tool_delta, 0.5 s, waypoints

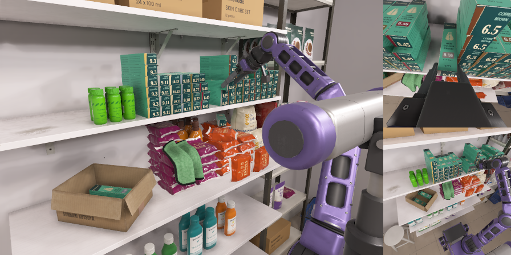R 150 84 970, -51 61 61, 77 1 63, 43. Camera 1575, 0 26 96, 100 1 0

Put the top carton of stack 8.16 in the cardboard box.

R476501452500500500490
